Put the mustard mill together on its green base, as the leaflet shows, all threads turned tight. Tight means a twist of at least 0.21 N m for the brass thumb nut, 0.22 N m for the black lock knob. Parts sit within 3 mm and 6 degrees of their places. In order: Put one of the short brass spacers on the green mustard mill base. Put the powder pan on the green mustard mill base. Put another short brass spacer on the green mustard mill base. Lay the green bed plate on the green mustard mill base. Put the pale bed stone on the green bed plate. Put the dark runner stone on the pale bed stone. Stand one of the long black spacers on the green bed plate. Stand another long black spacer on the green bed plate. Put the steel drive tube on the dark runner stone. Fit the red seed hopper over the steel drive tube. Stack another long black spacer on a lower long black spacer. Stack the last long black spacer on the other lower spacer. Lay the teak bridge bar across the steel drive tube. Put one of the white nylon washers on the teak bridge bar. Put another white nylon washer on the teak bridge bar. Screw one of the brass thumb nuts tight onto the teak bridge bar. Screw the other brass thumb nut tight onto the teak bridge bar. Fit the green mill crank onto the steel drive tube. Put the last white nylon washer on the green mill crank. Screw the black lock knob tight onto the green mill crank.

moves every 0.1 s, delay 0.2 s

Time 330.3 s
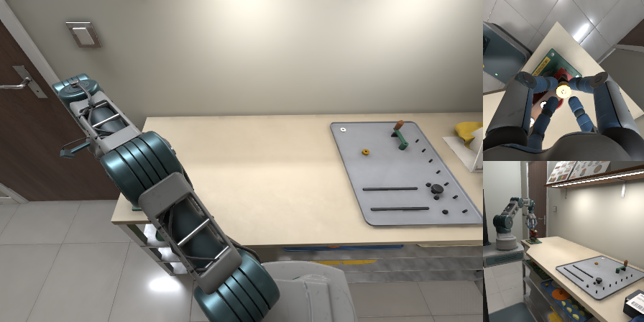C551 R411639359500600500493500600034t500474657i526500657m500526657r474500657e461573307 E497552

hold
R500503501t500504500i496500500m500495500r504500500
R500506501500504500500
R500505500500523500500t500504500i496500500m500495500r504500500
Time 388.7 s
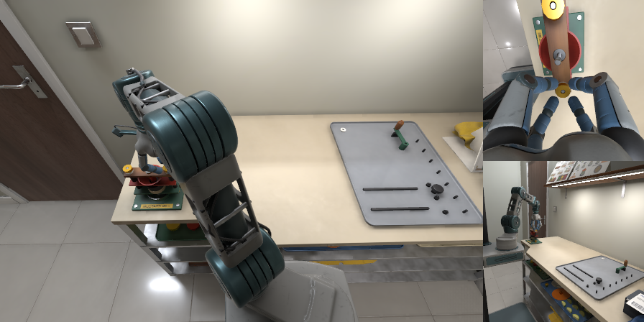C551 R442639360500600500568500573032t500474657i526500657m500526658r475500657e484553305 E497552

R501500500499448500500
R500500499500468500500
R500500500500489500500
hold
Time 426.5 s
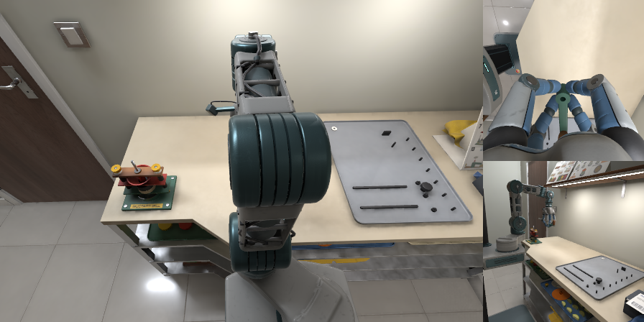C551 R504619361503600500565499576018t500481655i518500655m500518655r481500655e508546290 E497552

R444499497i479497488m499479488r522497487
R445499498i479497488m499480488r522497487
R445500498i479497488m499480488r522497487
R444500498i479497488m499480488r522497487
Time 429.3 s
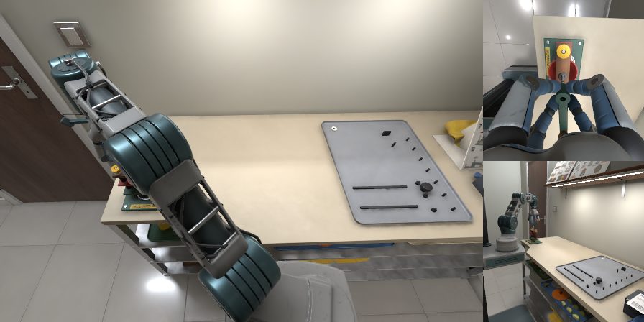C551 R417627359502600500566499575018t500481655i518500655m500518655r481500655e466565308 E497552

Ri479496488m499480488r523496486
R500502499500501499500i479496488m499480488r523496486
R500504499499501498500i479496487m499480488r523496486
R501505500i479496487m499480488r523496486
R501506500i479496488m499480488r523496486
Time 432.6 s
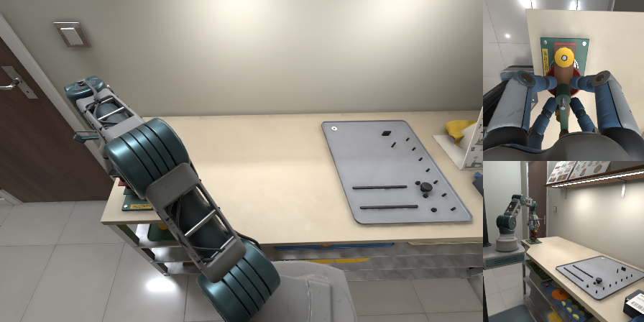C551 R417641359504600499566498575038t500472657i529500657m500529657r471500657e464567308 E497552

hold
hold
hold
hold
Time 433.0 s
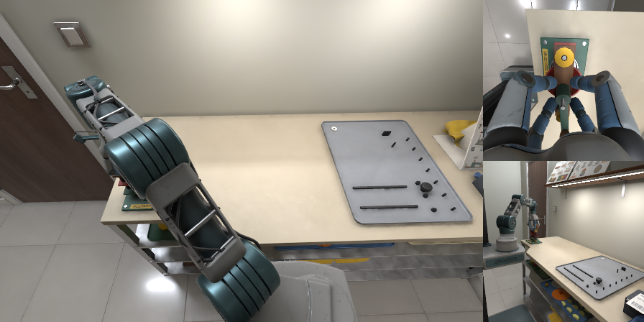C551 R417641359504600499566498575038t500472657i529500658m500529657r471500657e464567308 E497552

hold
hold
R500489500
R500477500t500505500i494500500m500495500r506500500
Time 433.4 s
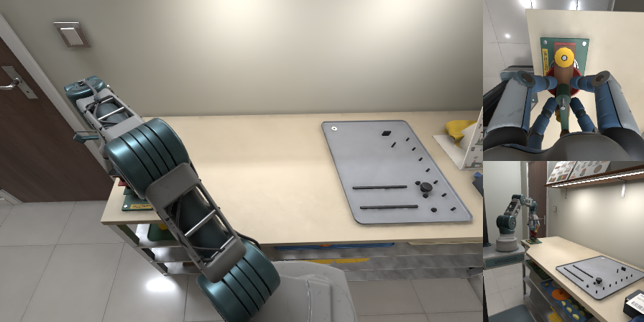C551 R417641359504600499566498575038t500472657i529500658m500529657r471500657e464567308 E497552

R501468501t500511500i488500500m500489500r512500500
R502465501500499500500t500511500i489500500m500488500
R506469502500498500500t500503499i494500498m500494498r506500498
R511478505500497500500t500501500i498500500m500499500r502500500
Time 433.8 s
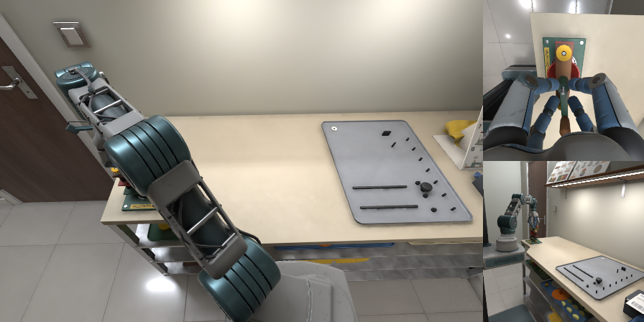C551 R417631359503600499566498575024t500479657i521500658m500522657r479500658e465566308 E497552

R515484506500497500500t500504498i493500497m500494497r507500497e520488517
R523487510500496499500t500511495i484500492m500484492r516500492e527489520
R538489517501493499500t500516492i476500486m500476486r524500486e532487515
R546491521501491500500t500498501i501500501m500502501r499500501e536485507
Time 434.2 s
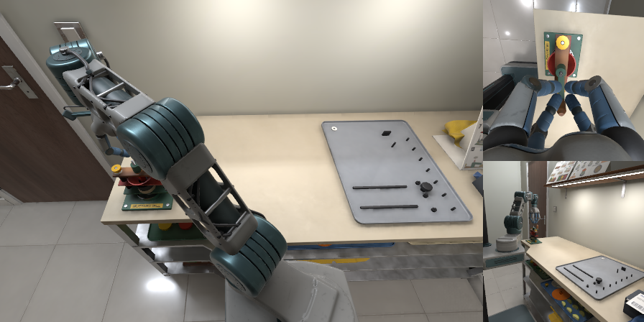C551 R423622361503600500563498578012t500484656i514500656m500515656r486500656e471561312 E497552

R549497521501491500500e537484504
R550502522500491499500t500495503i505500503m500505503r495500503
R550502523500490499500t500501500i497500499m500497499r503500499
R550502522501489499500t500508496i488500493m500488493r512500493
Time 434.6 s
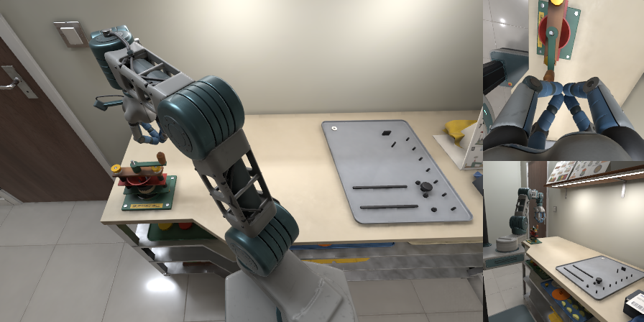C551 R442619371504600502553496585010t500485655i512500655m500514655r488500655e486555316 E497552

R550502522501489499500t500498501i503500502m500503502r497500502
R550502522501489499500t500498501i502500501m500501501r498500501
R550503523501489499500m500501501
R550502522502489499500t500499502i504500502m500502502r496500502
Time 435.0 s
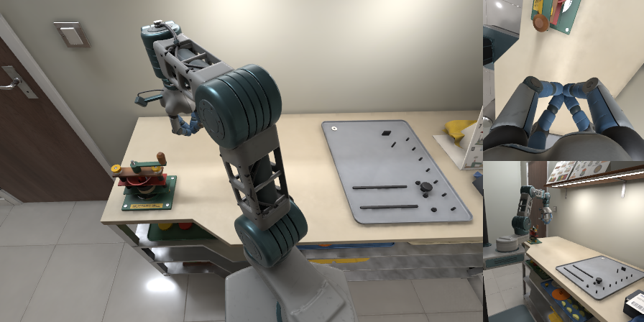C551 R463620381504600504538494592010t500485656i512500655m500514655r488500655e499551318 E497552

R550503522501489498500t500499501
R550504522501488498500
R550505523501488498500
R550505522502488498500i501500500
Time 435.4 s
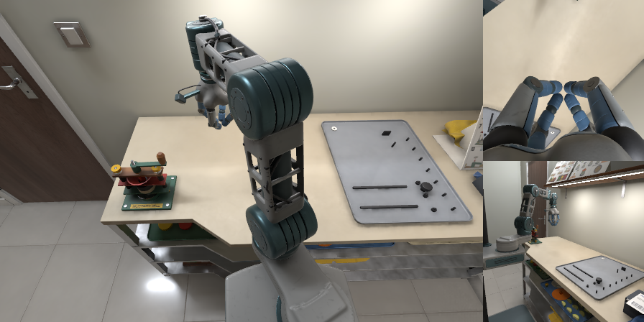C551 R485621390505600507521492597013t500484657i515500657m500516657r485500657e509549320 E497552

R549506522502488498500
R549507522501488498500
R549508523501488498500
R549508523501488499500
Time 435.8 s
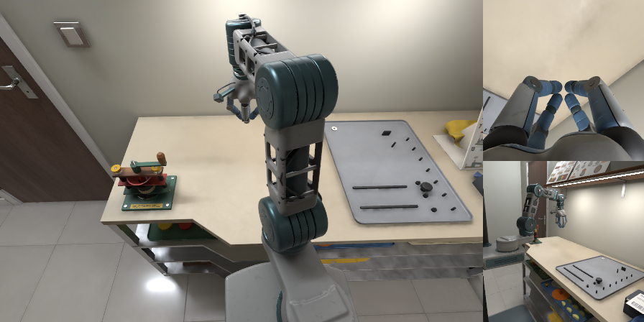C551 R507624400506599510503490599014t500484657i516500657m500516658r484500657e519549324 E497552

R549508522502488498500
R549510521502488498500
R549511522502488498500
R549511522501488498500
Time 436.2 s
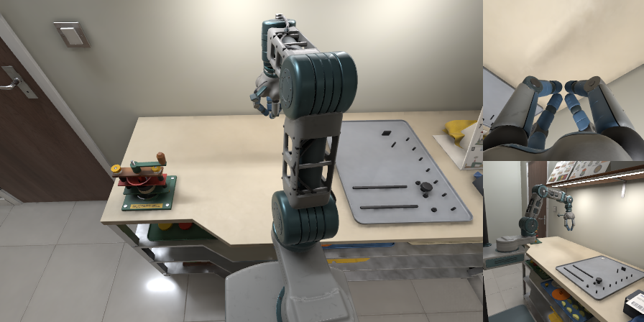C551 R528627410506599513484489598014t500484657i516500657m500516658r484500657e528551330 E497552

R549512522501488498500
R548513522502489498500
R548513522502489497500
R548513521502489497500
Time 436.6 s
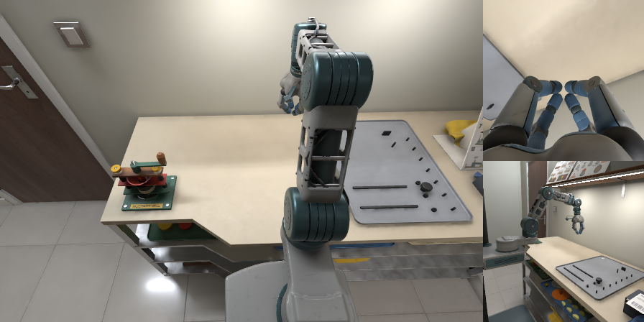C551 R549633420507599515466488593014t500484657i516500657m500516658r484500657e539554338 E497552

R548513521502489497500
R549513522501489498500
R549514522501489498500
R548515522502490497500
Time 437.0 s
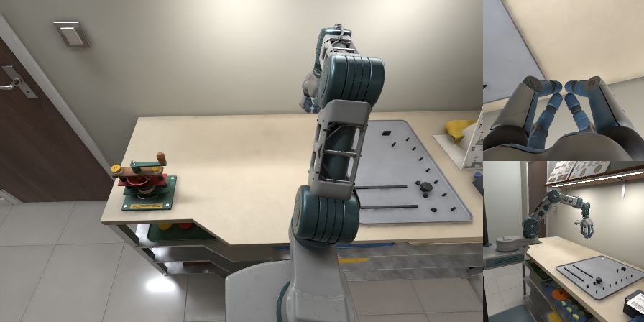C551 R570638429508598518451488586014t500484657i516500657m500516658r484500657e550560347 E497552

R547516521502490497500
R545520521502491498500
R544525521501491498500
R538530518501492497500
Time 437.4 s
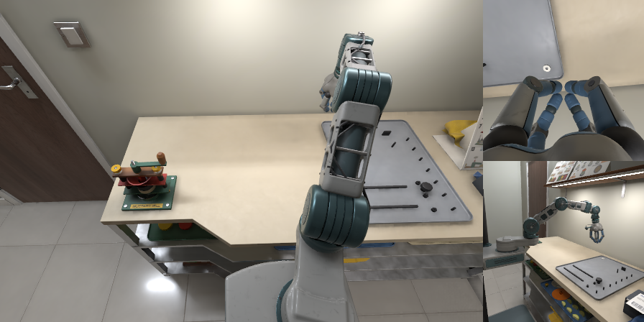C551 R590645439508598520437489577014t500484657i516500657m500516658r484500657e563572356 E497552

R530536514502492497500
R519536510502494498500
R509531506501496499500
R502521503
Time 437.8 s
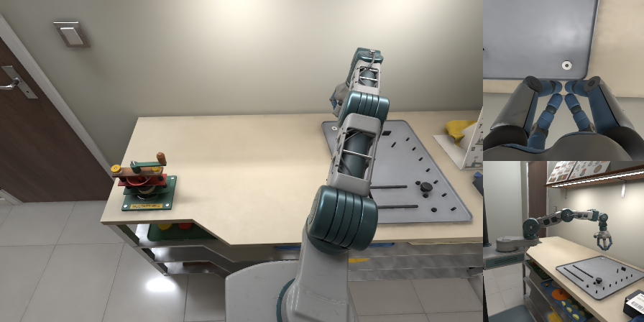C551 R606659445509597522428491569014t500484657i516500657m500516658r484500657e574591363 E497552

R499510501
hold
hold
hold
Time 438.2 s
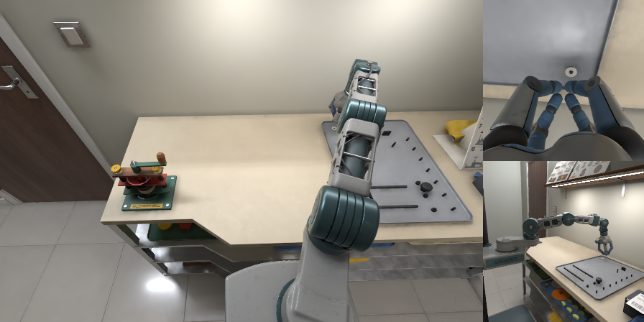C551 R607667446509597523426491567014t500484657i516500657m500516658r484500657e576598364 E497552

hold
R500506498
R500513496
R500516497
R501515499
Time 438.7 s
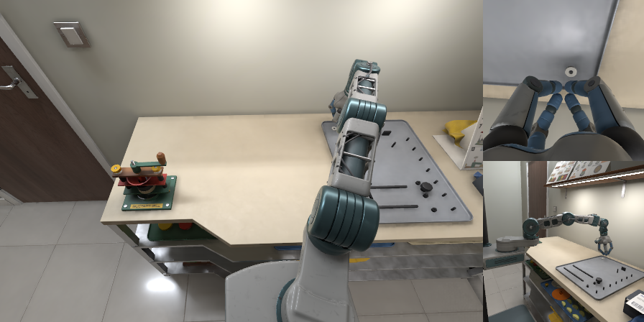C551 R607667446509597523426491567014t500484657i516500657m500516658r484500657e576597364 E497552

R501512500
R500509499
R498504496
R497502492
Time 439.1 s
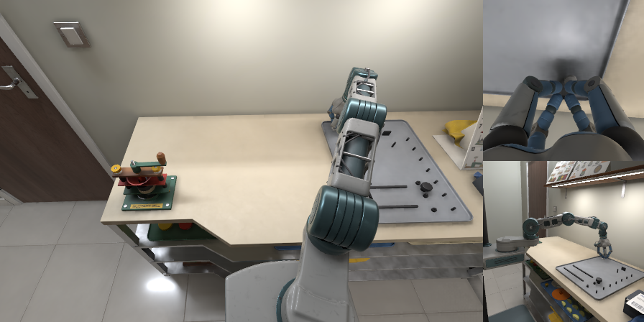C551 R607674445509597523426491567014t500484657i516500657m500516658r484500657e576598364 E497552

R495501486
R493501482i504500502
R492501480i505500503
R493500482i503500501
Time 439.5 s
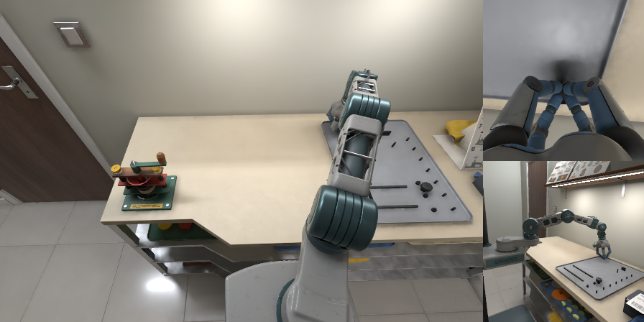C551 R606675442509597523426491567014t500484657i513500656m500516658r484500657e575591363 E497552

R494499485i501500500
R496499488
R498499493i499500500
hold
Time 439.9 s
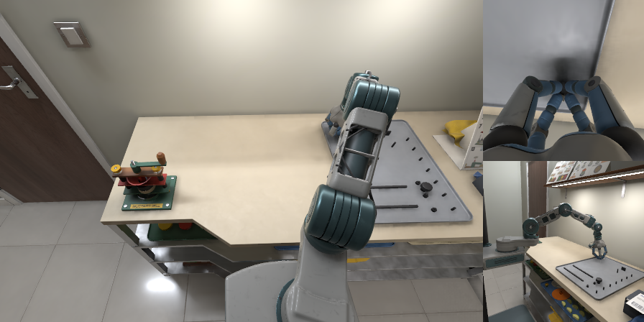C551 R603675434509597523426491567014t500484657i517500658m500516658r484500657e573581359 E497552

hold
hold
hold
R500494500
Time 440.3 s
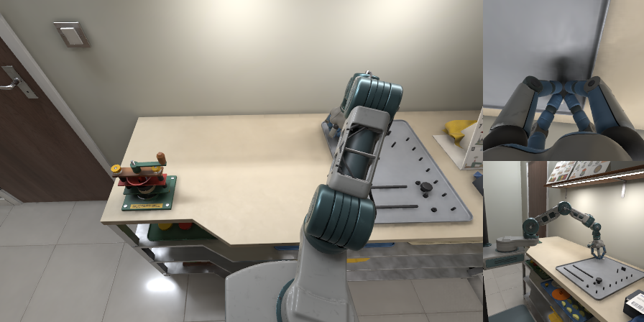C551 R602675433509597523426491567014t500484657i517500658m500516658r484500657e572579358 E497552

R500489500
R500486500
R500487500
R501492500
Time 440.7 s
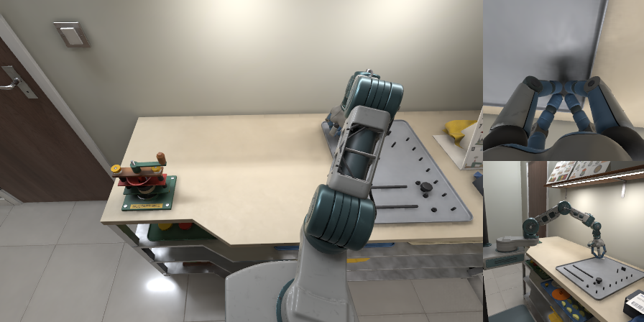C551 R602672433509597523426491567014t500484657i516500658m500516658r484500657e572578357 E497552

hold
hold
hold
Ri501500500m500501500r499500500
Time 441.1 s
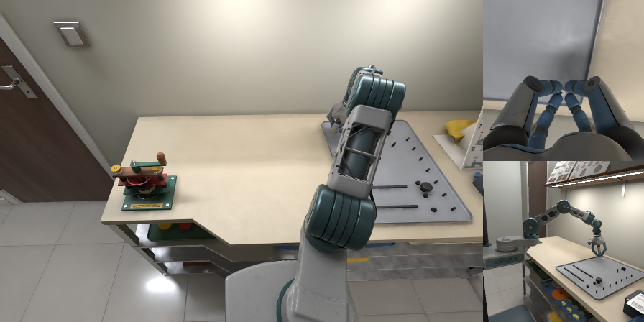C551 R602669433509597523426491567014t500484657i516500658m500516658r484500657e572577356 E497552

Rt500489504i515500505m500511503r485500505
Rt500465508i550500507m500536508r458500508
Rt500447505i587500492m500549505r420500496
Rt500447499i585500480m500554500r409500476
Rt500461494i557500478m500547493r434500474
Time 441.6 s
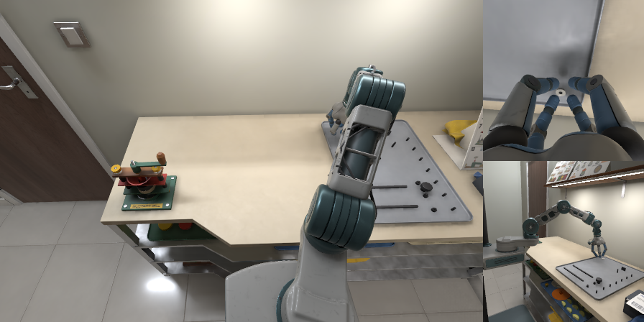C551 R602669433509597523426491567041t500469662i534500663m500529662r468500663e572577356 E497552

Rt500476493i526500485
Ri512500491r487500490
Ri509500492m500506497
R499499500t500504500m500496499
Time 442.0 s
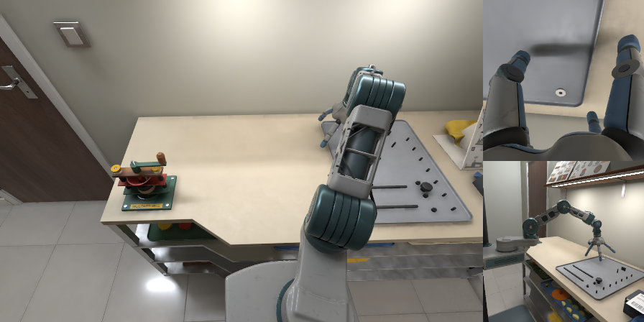C551 R602669433509597523426491567157t500412660i615500646m500588660r381500642e572577356 E497552

R498497500497505502500t500512500m500489499
R498495499493510505500t500512500m500489500
R498495499492512506500t500511499m500490499
R499495499492512505500t500511500m500489500
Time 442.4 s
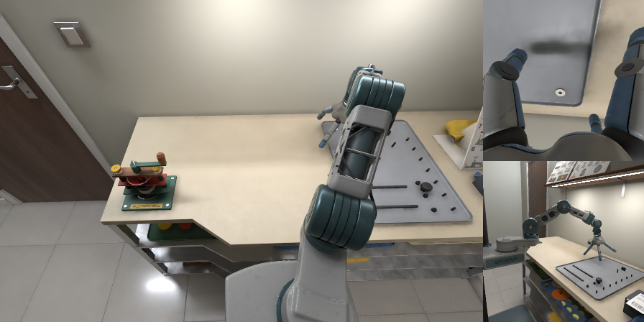C551 R602668433508597521429491569155t500413658i624500638m500587658r376500638e572577357 E497552

R498494499491512505500t500512500m500489500
R497495498491512505500t500512500m500489500
R497494497493509503500t500512500m500489500
R496492496496506502500t500512500m500489500
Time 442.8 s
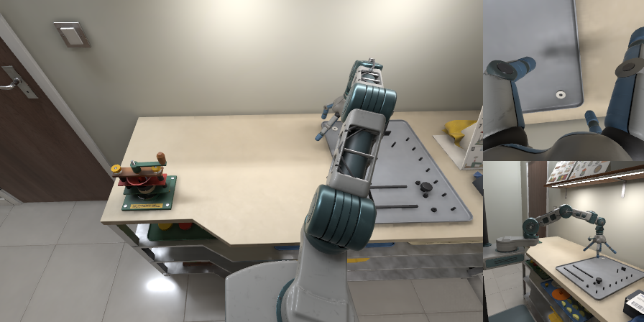C551 R601666432503600508443495582126t500429658i624500638m500574658r376500638e574586361 E497552

R496494497498503501500t500512500m500489500
R499498499t500512500m500489500
Rt500512500m500488500
Rt500512500m500488500
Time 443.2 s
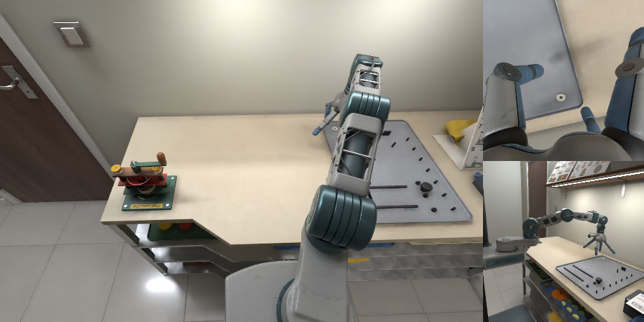C551 R600663430500600500452500588097t500445658i624500638m500561658r376500638e574591363 E497552

Rt500512500m500488500
Rt500512500m500487500
Rt500512500m500487500
Rt500511500m500487500
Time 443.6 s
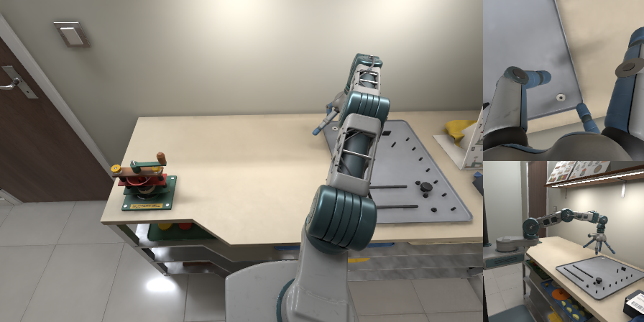C551 R600663430500600500452500588068t500460658i624500638m500547658r376500638e574591363 E497552

Rt500506500m500487500
Rt500503499m500495499
Rt500509496i498500502m500488495r502500502
Rt500503499i499500500m500495498r501500500
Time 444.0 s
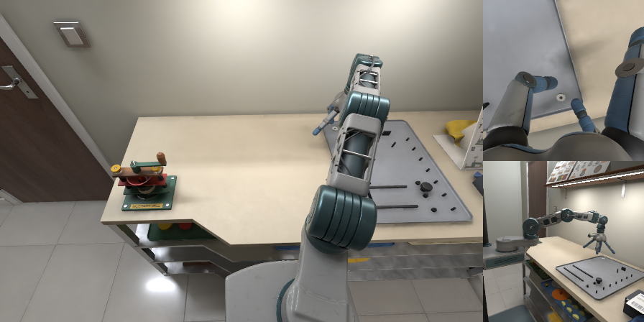C551 R600663430500600500452500588039t500474658i624500638m500531658r376500638e574591363 E497552

Rt500506498i498500502m500489496r502500502
Rt500509496i494500505m500484493r505500504
Rt500495502i501500499m500503503r499500499
Rm500509505
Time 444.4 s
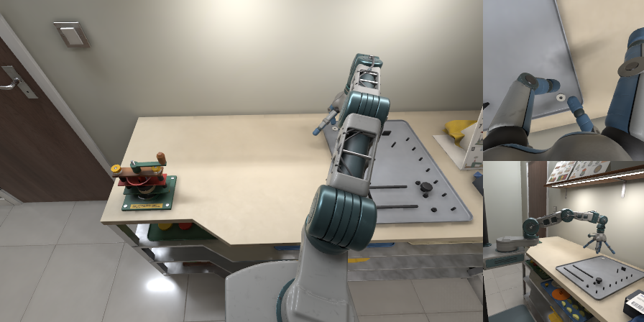C551 R600663430500600500452500588024t500479655i623500639m500522655r377500639e574591363 E497552

hold
hold
Ri501500499
Rt500497501i500500501m500503501r501500501
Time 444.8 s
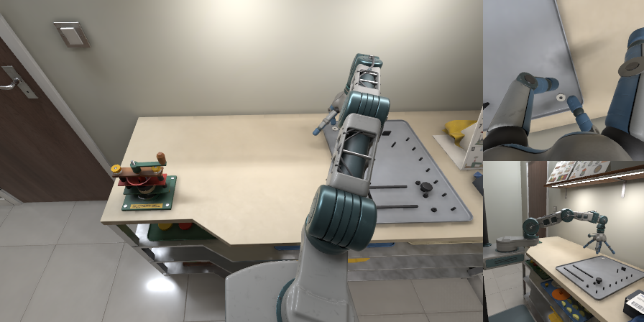C551 R600663430500600500452500588030t500475657i623500639m500524657r377500639e574591363 E497552

Rt500483505i493500506m500518505r507500506
Rt500463506i482500513m500539506r518500513
Rt500448501i474500516m500557500r525500516
Rt500453495i477500513m500547496r523500513
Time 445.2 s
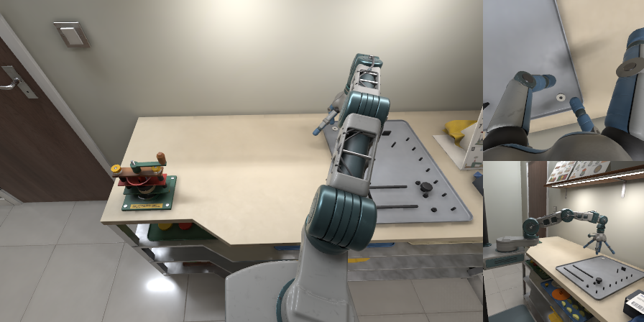C551 R600663430500600500452500588053t500463661i620500642m500535661r380500642e574591363 E497552

Rt500470494m500533494
hold
hold
Rm500502499
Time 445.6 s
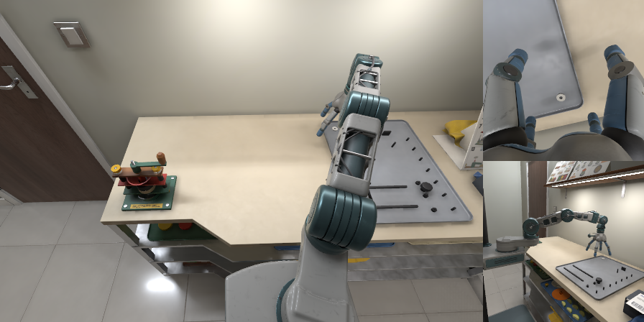C551 R600663430500600500452500588160t500409658i595500656m500590659r405500657e574591363 E497552

R502500503501498499500t500510499i488500500m500489499r511500500
R505502510504494498500t500512499i487500500m500488499r513500500
R508504515507490497500t500510499i488500500m500490499r511500500
R509504516508488496500t500512500i488500500m500489500r511500500
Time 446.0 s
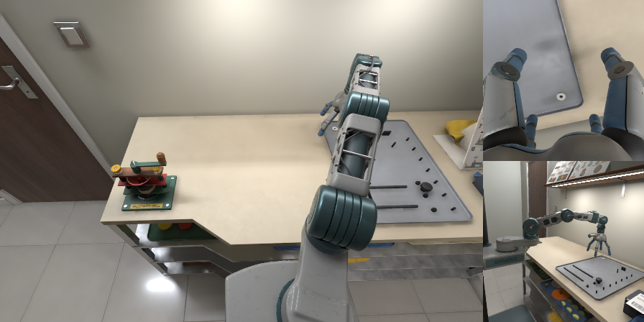C551 R600663431501600501450499586155t500413658i588500658m500587658r412500658e574592363 E497552

R509503516508487495500t500513500i488500500m500488500r512500500
R509503516508487495500t500513500i488500500m500488500r511500500
R510504517508489495500t500512500i488500500m500489500r511500500
R510504518506492496500t500513500i488500500m500488500r511500500
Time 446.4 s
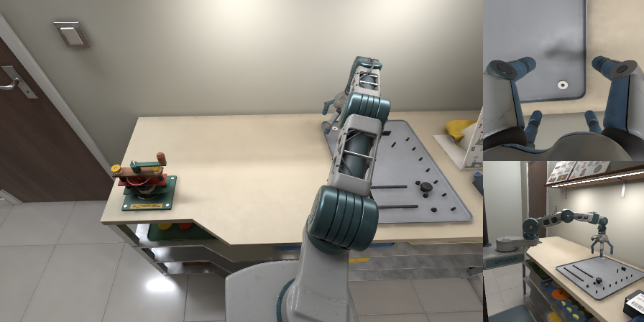C551 R604665438505599513435494575125t500429657i573500657m500573658r426500658e575592363 E497552

R508503515504495498500t500512500i488500500m500488500r511500500
R504502508502498499500t500512500i488500500m500489500r511500500
Rt500512500i488500500m500488500r512500500
Rt500512500i488500500m500488500r512500500
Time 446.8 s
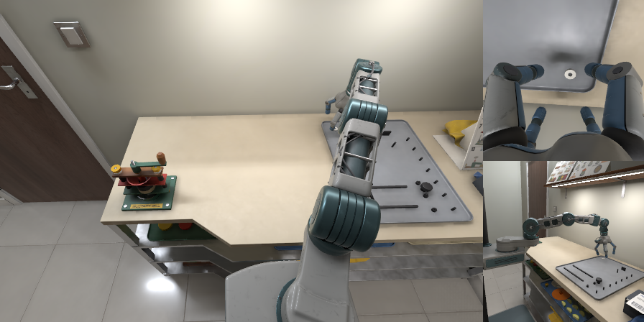C551 R608666445508597521426491567096t500445657i559500658m500560658r439500658e576598364 E497552

Rt500512500i488500500m500488500r512500500
Rt500512500i488500500m500488500r512500500
Rt500512500i488500500m500487500r513500500
Rt500512500i488500500m500487500r513500500
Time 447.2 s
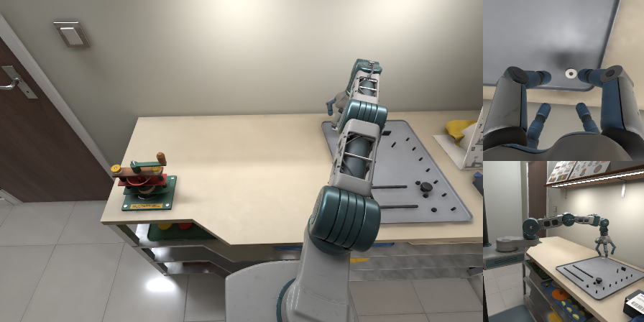C551 R608666445508597521426491567066t500460657i544500658m500546658r453500658e576598364 E497552

Rt500512500i488500500m500487500r513500500
Rt500512500i487500500m500487500r513500500
Rt500505500i487500500m500487500r513500500
Rt500505500i489500500m500488500r513500500
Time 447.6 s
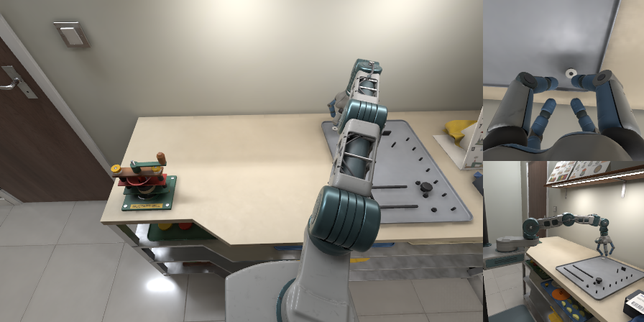C551 R608666445508597521427491567035t500476658i530500658m500530658r469500658e577598364 E497552

Rt500505498i494500497m500493497r507500497
Rt500502499i498500499m500497499r503500499
Rt500507497i489500495m500489495r511500495
Rt500500501i499500501m500499501r501500501
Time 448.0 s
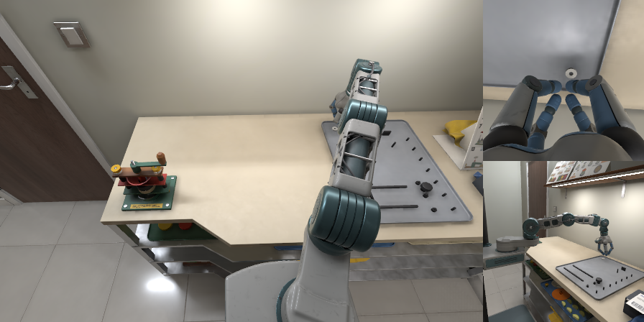C551 R608666445508597521427491567015t500483657i518500656m500518657r482500657e577598364 E497552

Rt500503499i496500498m500496498r505500498
Rt500497501i503500502m500504502r497500502
Rt500498501m500503502
Ri503500502
hold
Ri501500501
hold
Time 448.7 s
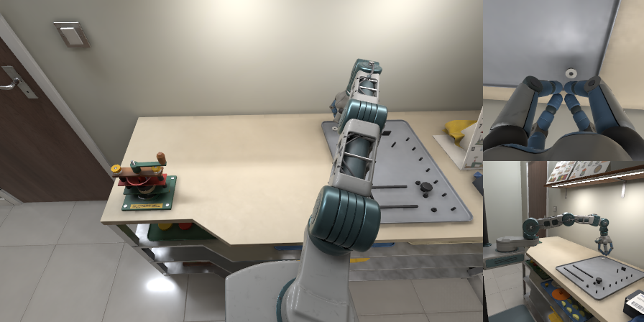C551 R608666445508597521427491567014t500484657i517500657m500517658r484500657e577598364 E497552

hold
R500507500
R500514500
R500517500
R500515500
R500511500
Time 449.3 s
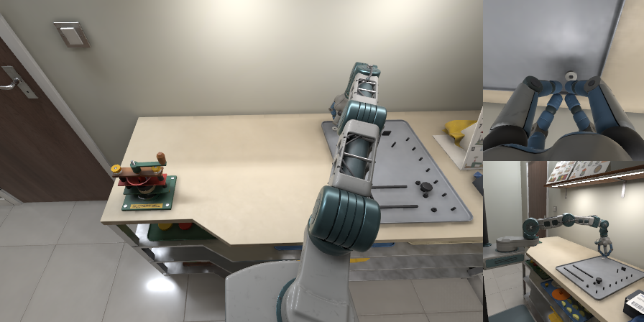C551 R608670445508597521427491567014t500484657i517500658m500517658r484500657e577599364 E497552

R499508499
R498504496
R497502492
R496501487
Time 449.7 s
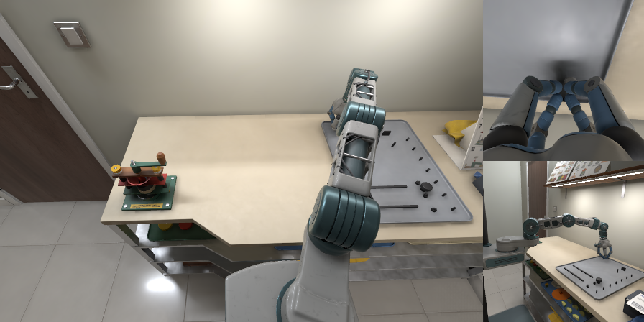C551 R607674445508597521426491567014t500484657i515500657m500517658r484500657e577600365 E497552

R494501483i505500502
R493501482
R493500483
R494499485i500500501
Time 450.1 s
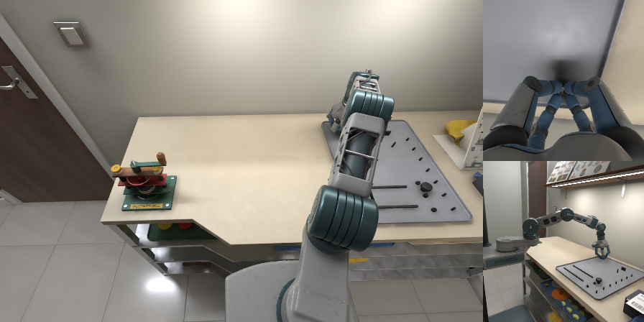C551 R605675439508597522427491567014t500484657i516500657m500517658r484500657e575590362 E497552

R496499488i499500500
hold
hold
R499500500
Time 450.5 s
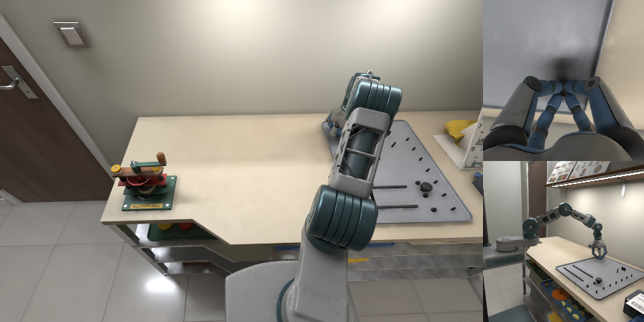C551 R603675433508597522427491567014t500484657i517500658m500517658r484500657e574581359 E497552

hold
hold
R500495500
R501490500
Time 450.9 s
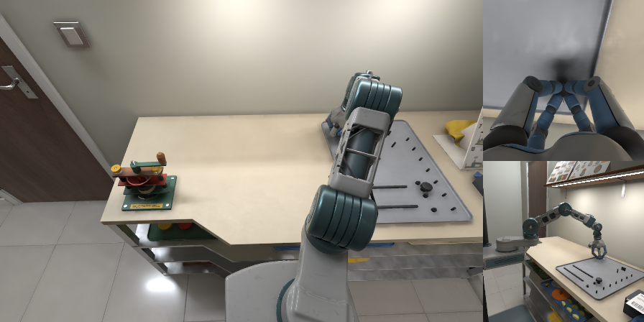C551 R603675433508597521427491567014t500484657i517500658m500517658r484500657e573581358 E497552

R501487500
R500488500
R500493500
hold
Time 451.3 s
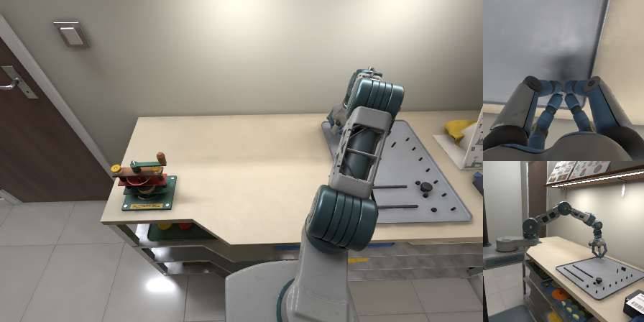C551 R603671433508597522427491567014t500484657i517500658m500517658r484500657e573579358 E497552

hold
hold
Rt500496502i505500502m500504502r494500503
Rt500478506i529500507m500522506r468500508
Rt500456507i570500502m500549507r430500502
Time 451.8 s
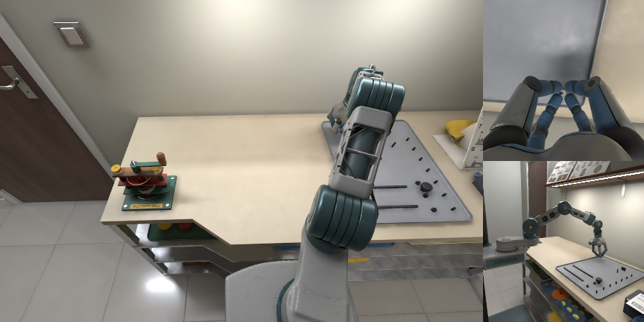C551 R603670433508597521427491567014t500483657i517500658m500517658r484500657e573579357 E497552

Rt500436499i588500487m500565499r413500486
Rt500453496i577500474m500553495r424500474
Rt500469493m500533492
Rt500487496i530500480m500515495
